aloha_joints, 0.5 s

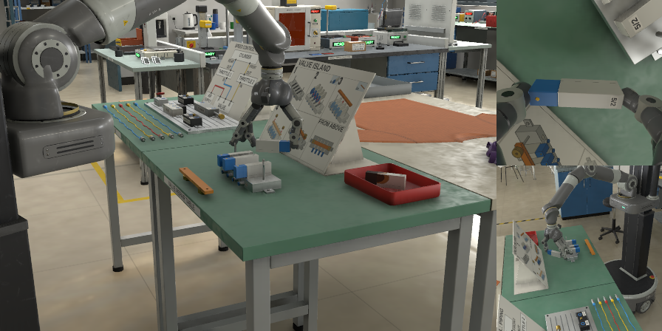R joints 4 62 23 63 -43 69 -118, 760 102 874, 0 0 -100, -50 87 0, 93, tips 0 -62 176, 30 104 172, 0 54 178, -30 96 175. Torso joints 788. Camera -409 -1048 1289, 65 70 -29, 73 -69 -1
[0.064, 1.087, 0.406, 1.098, -0.754, 1.209, -2.068, 0.61, 0.000, -0.062, 0.176, 0.030, 0.104, 0.172, 0.000, 0.054, 0.178, -0.030, 0.096, 0.175, 0.788]

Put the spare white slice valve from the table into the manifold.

[0.044, 0.969, 0.289, 1.239, -0.600, 1.148, -1.393, 0.51, 0.000, -0.050, 0.176, 0.030, 0.108, 0.170, 0.000, 0.037, 0.176, -0.030, 0.095, 0.176, 0.788]
